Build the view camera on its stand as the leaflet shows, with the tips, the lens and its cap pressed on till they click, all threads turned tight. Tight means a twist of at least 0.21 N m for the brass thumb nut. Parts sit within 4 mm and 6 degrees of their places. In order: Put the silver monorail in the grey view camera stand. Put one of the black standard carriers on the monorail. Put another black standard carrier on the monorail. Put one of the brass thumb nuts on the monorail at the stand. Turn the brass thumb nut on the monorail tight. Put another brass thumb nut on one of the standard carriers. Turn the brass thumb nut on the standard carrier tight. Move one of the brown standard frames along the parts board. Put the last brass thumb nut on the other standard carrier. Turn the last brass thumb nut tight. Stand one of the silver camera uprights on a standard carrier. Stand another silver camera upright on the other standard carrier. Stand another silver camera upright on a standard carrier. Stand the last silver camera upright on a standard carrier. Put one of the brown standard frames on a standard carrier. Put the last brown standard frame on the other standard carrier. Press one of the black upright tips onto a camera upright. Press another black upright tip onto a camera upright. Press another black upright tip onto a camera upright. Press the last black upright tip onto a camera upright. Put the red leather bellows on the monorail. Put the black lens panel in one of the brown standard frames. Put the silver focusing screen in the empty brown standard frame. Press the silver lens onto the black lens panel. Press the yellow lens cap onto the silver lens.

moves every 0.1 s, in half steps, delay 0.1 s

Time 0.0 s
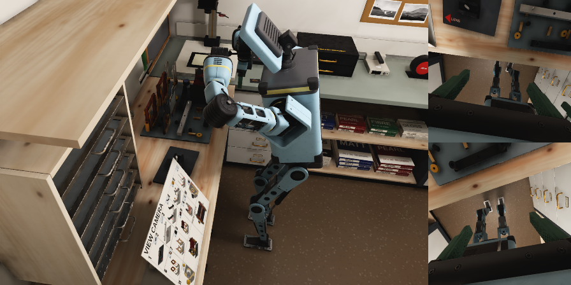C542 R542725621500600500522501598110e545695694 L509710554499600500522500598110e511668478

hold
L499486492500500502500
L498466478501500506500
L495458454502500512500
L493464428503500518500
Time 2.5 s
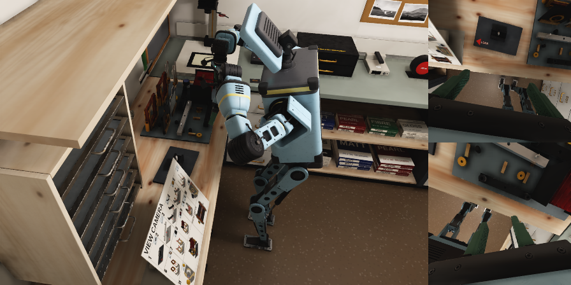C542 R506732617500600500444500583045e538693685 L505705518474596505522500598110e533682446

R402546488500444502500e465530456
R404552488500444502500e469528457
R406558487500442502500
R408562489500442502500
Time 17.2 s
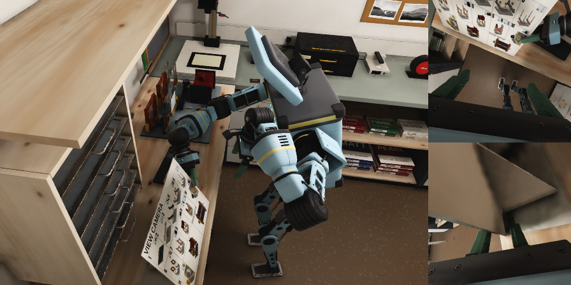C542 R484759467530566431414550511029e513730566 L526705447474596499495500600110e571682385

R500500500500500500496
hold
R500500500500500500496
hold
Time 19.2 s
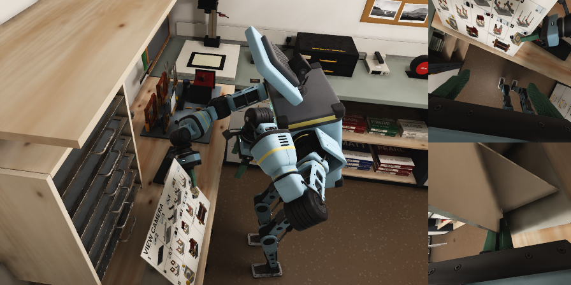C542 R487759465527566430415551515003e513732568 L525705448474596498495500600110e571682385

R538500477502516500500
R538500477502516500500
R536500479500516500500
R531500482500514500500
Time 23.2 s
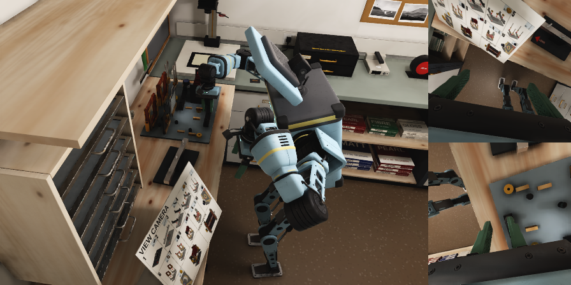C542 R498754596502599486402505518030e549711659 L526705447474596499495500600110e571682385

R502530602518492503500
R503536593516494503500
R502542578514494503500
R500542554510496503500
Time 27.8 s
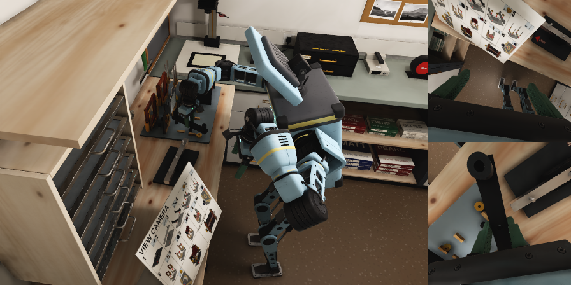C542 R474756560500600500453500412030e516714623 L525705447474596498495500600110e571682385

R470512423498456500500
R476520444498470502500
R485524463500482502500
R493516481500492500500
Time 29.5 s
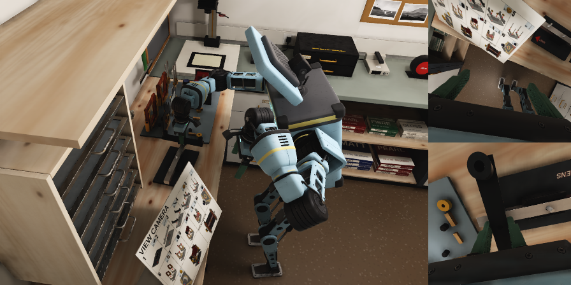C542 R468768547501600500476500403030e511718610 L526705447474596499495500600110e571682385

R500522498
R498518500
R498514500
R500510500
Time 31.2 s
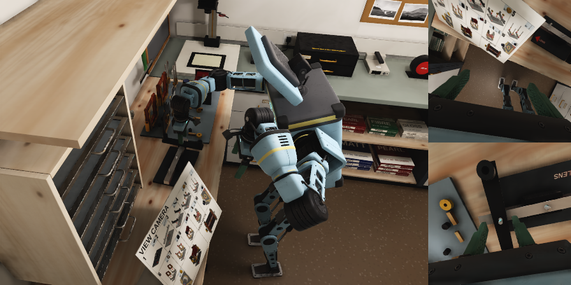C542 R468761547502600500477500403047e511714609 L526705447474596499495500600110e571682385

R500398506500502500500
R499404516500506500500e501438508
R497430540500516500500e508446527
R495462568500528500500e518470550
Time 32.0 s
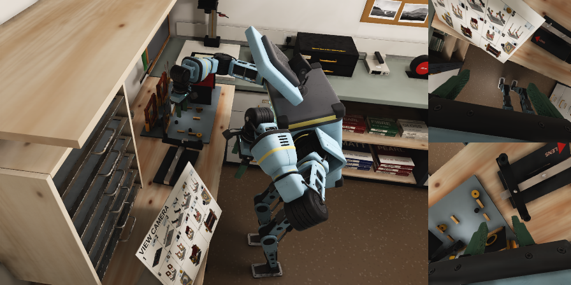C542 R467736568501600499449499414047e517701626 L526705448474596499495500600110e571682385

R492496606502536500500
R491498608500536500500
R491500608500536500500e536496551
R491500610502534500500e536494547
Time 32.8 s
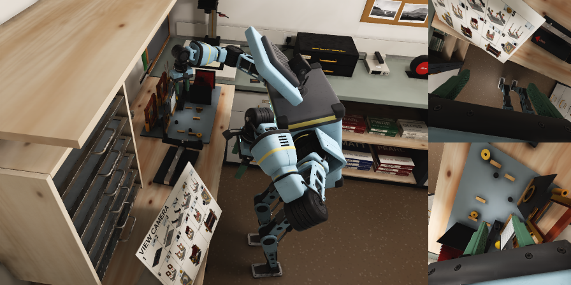C542 R464735615501600499412500453047e532701646 L526705447473596499495500600110e571682384

R491506608502536500500e522500522
R492502606502536500500
R492502602500536500500
R492502600500536502500
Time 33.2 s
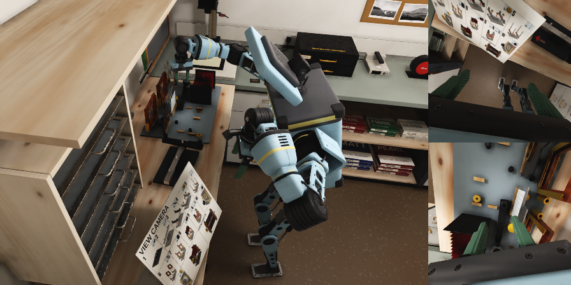C542 R462737638501600499402501478047e536701649 L526705447474596499495500600110e571682385

R492508600502536502500
R492514604502534500500
R494538580502526500500
R495576540
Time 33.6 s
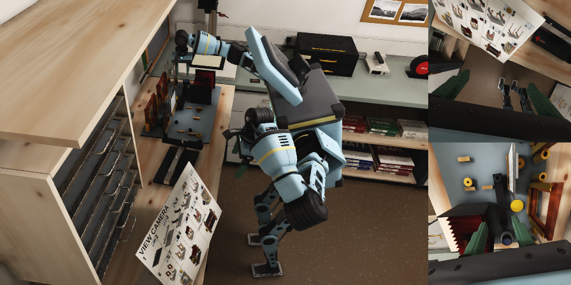C542 R461739660500600498400500504047e535701649 L526705447474596499495500600110e571682385

R497600510e508534507
R500598500500500500500e508538507
R500582498
R500570500
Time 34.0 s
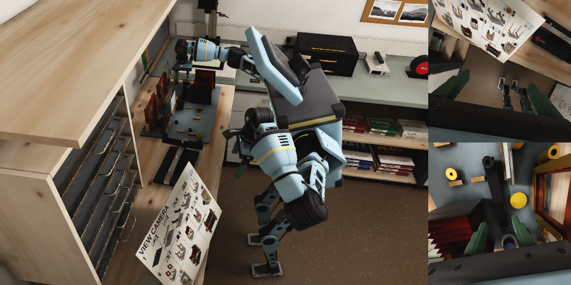C542 R460760663500600499400501507047e536710649 L526705447474596499495500600110e571682384

R498540500
R500520498
hold
hold
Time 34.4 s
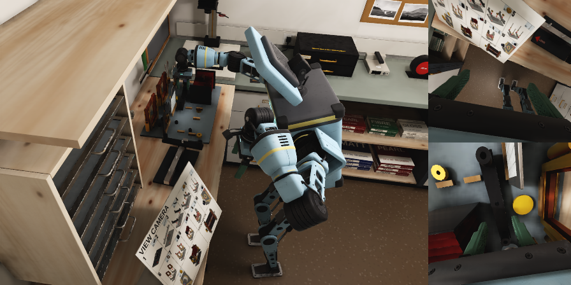C542 R460767663500600499400500507047e536712649 L526705447474596499495500600110e571682385

hold
R500524502
R500550502
R500560500
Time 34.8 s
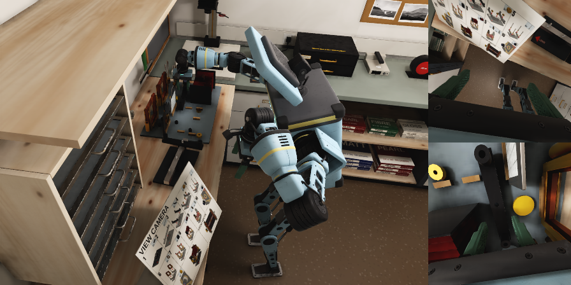C542 R460773663500600499400500507047e536714649 L526705447474596499495500600110e571682385

R500552500
R500544500
R500534500
R500518500
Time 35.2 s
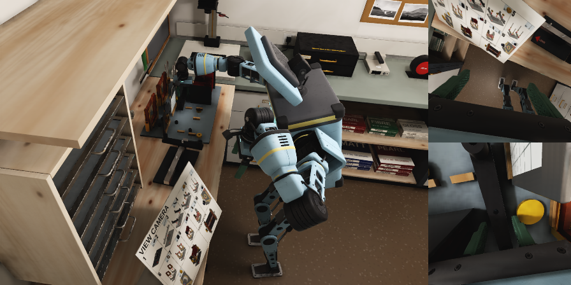C542 R460783663500600499400500507047e535719647 L526705447474596499495500600110e571682385

R500504500
hold
R500500500
R500500500500500500460
R500500500500500500460
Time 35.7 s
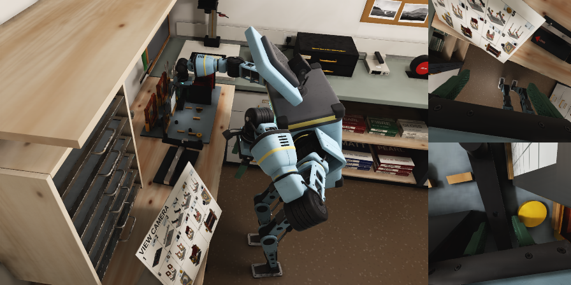C542 R460783663500600499400500507041e535719647 L526705447474596499495500600110e571682385

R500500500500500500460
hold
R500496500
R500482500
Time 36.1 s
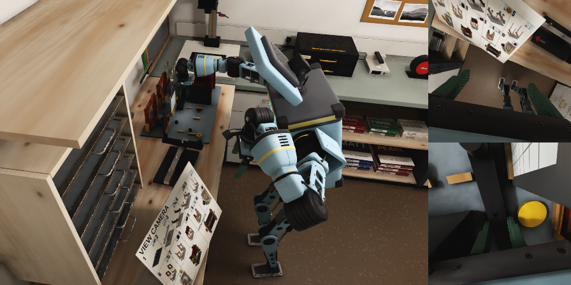C542 R460783663500600499400500507030e535719647 L525705447474596499495500600110e571682385

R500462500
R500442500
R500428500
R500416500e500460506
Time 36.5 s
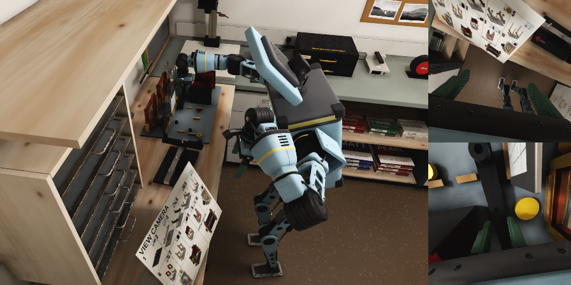C542 R460771663500600499400500507019e536714649 L526705447474596499495500600110e571682385

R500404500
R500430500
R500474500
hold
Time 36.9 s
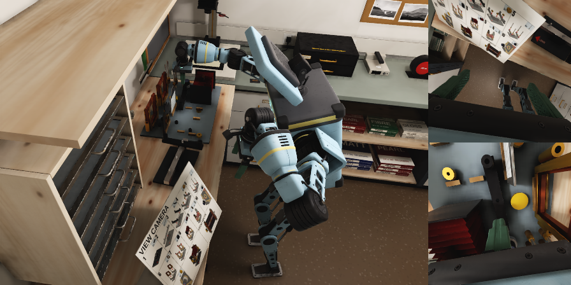C542 R460757663500600499400500507000e536708649 L526705447474596499495500600110e571682384

hold
R500522502500500500540 L500500500
R500542502500500500540
R500548502500498498540
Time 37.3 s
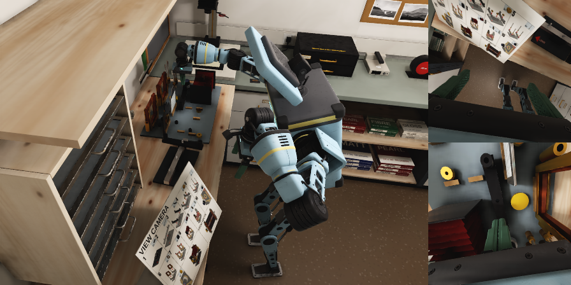C542 R460761664500600499400500507008e536709649 L526705447474596499495500600110e571682385

R500540500500498500531
R500524500
hold
hold
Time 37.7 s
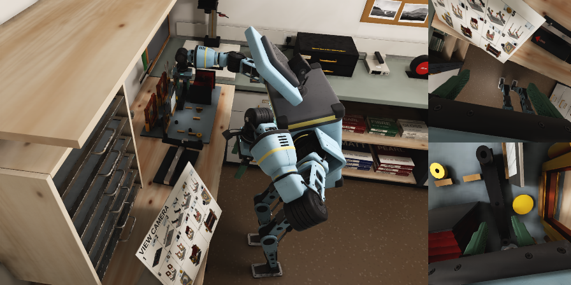C542 R460767664500600499400500506046e536712649 L526705447474596499495500600110e571682384

hold
R498526498
R498550498
R500556498
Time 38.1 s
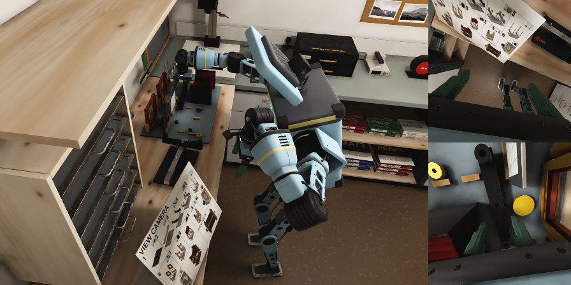C542 R460773664500600499400500507046e535715648 L526705447474596499495500600110e571682384

R500550500
R500544500
R498534500
R498518500
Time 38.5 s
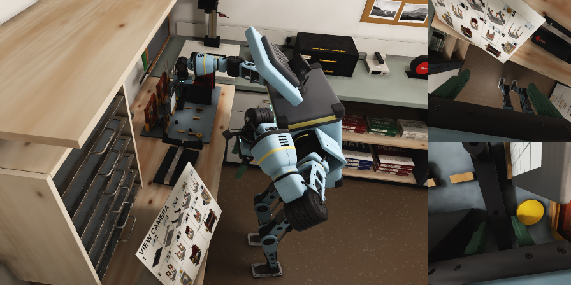C542 R460783664500600499400500507046e534719647 L526705447474596499495500600110e571682384

R500506500
hold
hold
R500478500
R500456500
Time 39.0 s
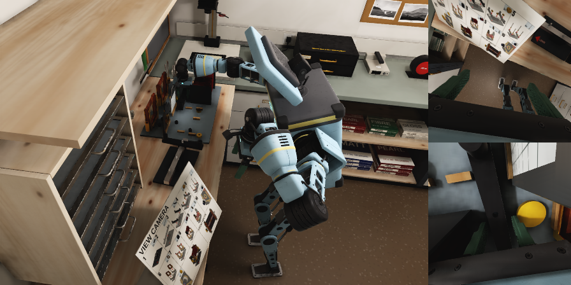C542 R460783664500600499400500507046e534719647 L526705447474596499495500600110e571682384

R500440500
R502438500
R502442500e502470506
R500452502e500472502
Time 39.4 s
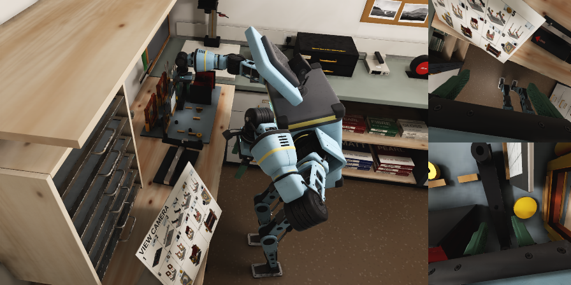C542 R460770664500600499400500507046e536713649 L526705447474596499495500600110e571682384

R500472500e498486502
R500494500
hold
hold
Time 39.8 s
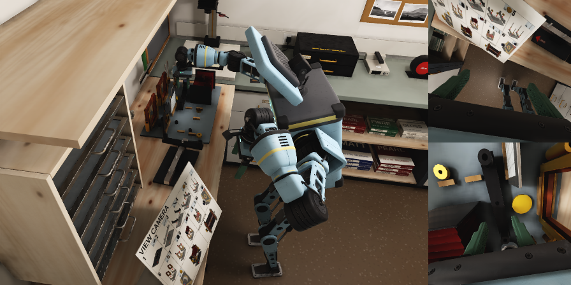C542 R460765664500600499400500506046e535711649 L525705447474596499495500600110e571682384

R500508500
R500516500
R500514500
hold
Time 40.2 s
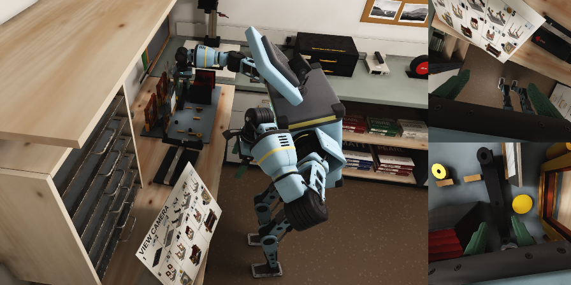C542 R460767664500600499400500507046e535712649 L526705447474596499495500600110e571682384

hold
hold
R500524500
R500550500
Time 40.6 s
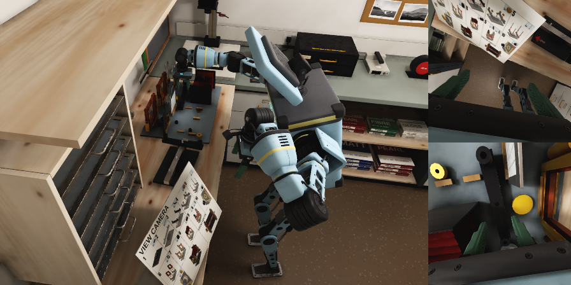C542 R460768664500600499400500507046e535712649 L526705447474596499495500600110e571682384

R500558500
R500552500
R500542498
R500532498
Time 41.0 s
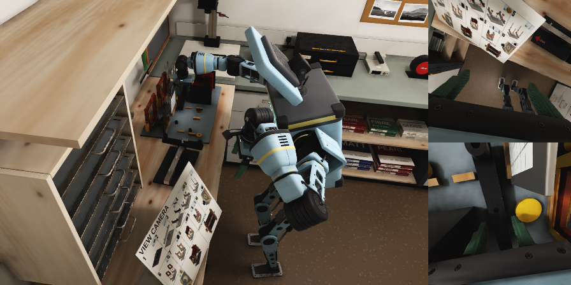C542 R460781664500600499400500507046e535718647 L525705447474596499495500600110e571682384

R500518500
hold
hold
R500500500500502500460
R500500500500502500460
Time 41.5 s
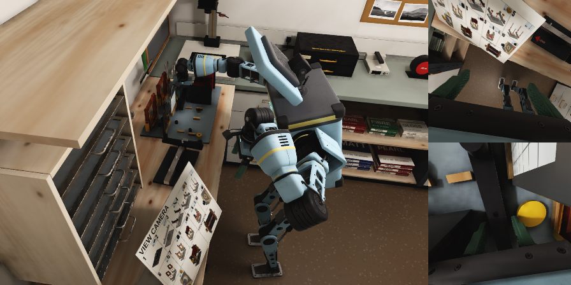C542 R460783664500600499400500507046e534719647 L526705447474596499495500600110e571682384

R500500500500500500460
R500500500500500500468
R500498500
R500482500
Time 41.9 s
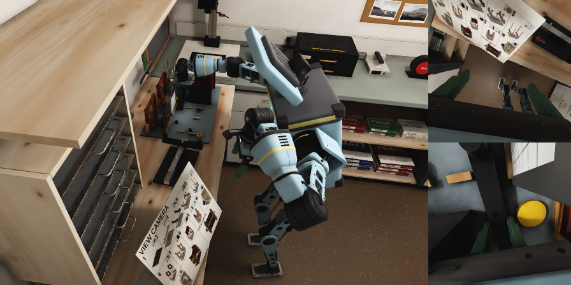C542 R460783664500600499400500507030e534719647 L526705447474596499495500600110e571682384

R500462500
R500442500
R500428500
R500412500
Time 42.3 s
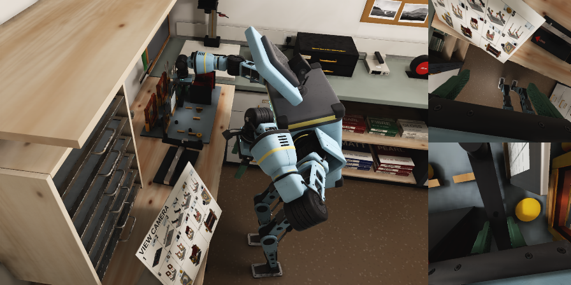C542 R460774664500600499400500507030e535715649 L526705447474596498495500600110e571682384

R500400500e498454504
R500396500e494450500
R502398498
R507414485500508498500
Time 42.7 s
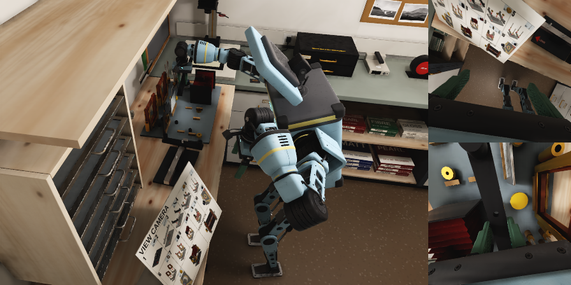C542 R460752664500600499400500507030e535705649 L525705447474596498495500600110e571682384

R515436467500518500500
R529468440500524500500
R543492417500526500500
R549508408500524498500
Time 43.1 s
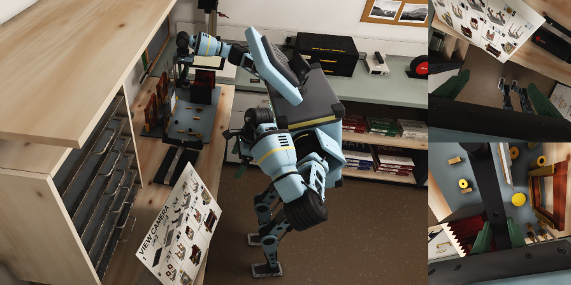C542 R465741654500600500402500521030e541704654 L525705447474596498495500600110e571682384

R550510406498520498500
R548514405498516500500e525504516
R545514411498514500500e517502511
R540512421498512500500e509504507
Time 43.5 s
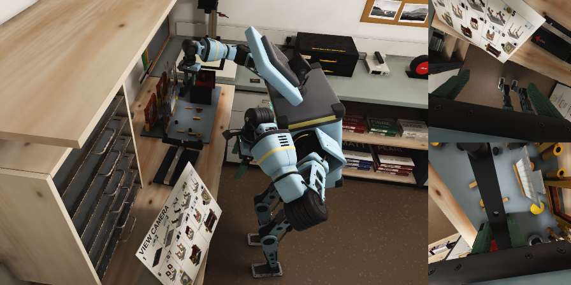C542 R475743634500600501406500535030e546705657 L525705447474596499495500600110e571682384

R531512434498510498500e504506502
R517506463
hold
R500502498498500500500
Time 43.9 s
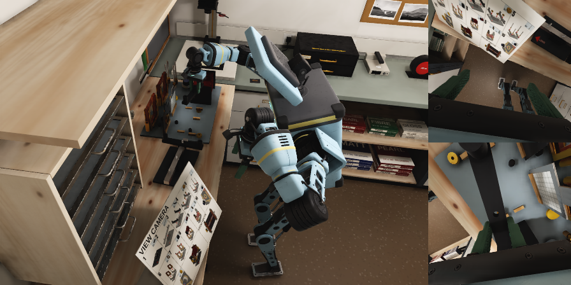C542 R480745623501600500409500541030e547706658 L526705447474596499495500600110e571682384

hold
hold
B501505500
B503512500
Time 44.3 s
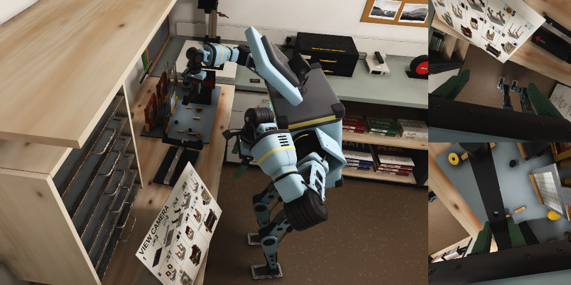C542 R480745623500600500409501541030e547706657 L526705447474596498495500600110e571682384

B504520500
B505526500
B506530500
B506529500
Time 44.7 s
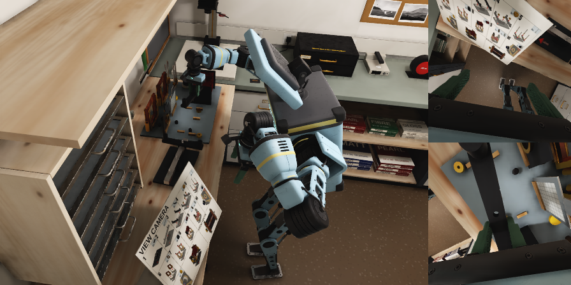C542 R479745615501600500409501541030e546706650 L524705440474596498495500600110e570682377

B506526501
B504521501
B503513500
hold
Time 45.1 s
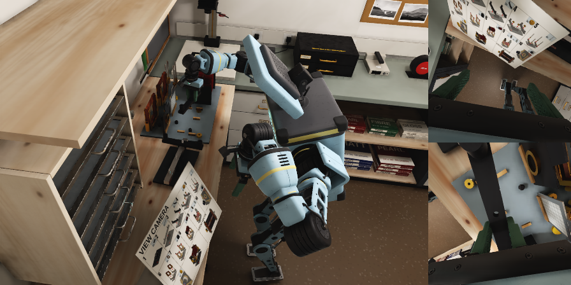C542 R477745602501600500409501540030e543706637 L522705426474596499495500600110e568682364

hold
hold
hold
hold
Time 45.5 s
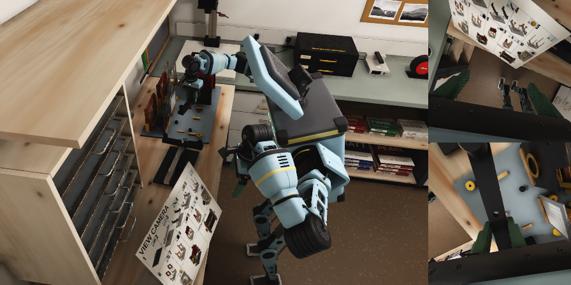C542 R477745603501600500409501541030e543706637 L522705427474596498495500600110e568682364

hold
hold
hold
R496498472500506500500
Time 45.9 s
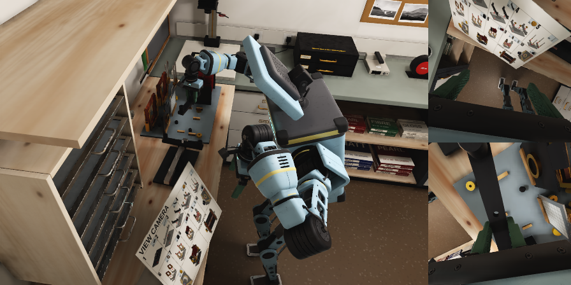C542 R477745602501600500409501540030e543706637 L522705427474596498495500600110e568682364

R493498437500514500500
R489500413500518500500
R488500401500522500500
R486500395500524500500
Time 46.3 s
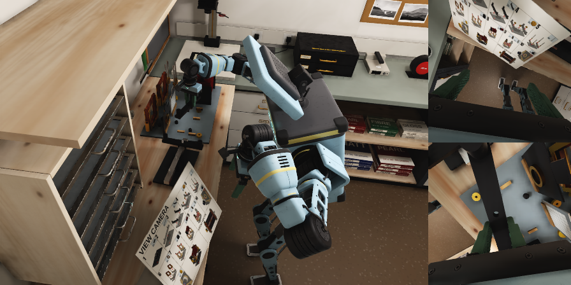C542 R475745588501600500414501550030e534707630 L522705427474596498495500600110e568682364

R487502393500526502500e442498447
R486502395498526502500e444496443
R486502395498526500500e445498437
R488502395500528500500e447500432
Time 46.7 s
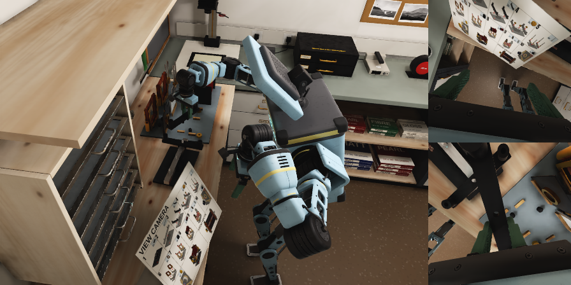C542 R472746567500600500423500564030e524707621 L522705427474596498495500600110e568682364

R488504395500532500500e450500426
R487506393500534502500e454500422
R486508395500534502500e458502418
R488508399500534502500e462502419
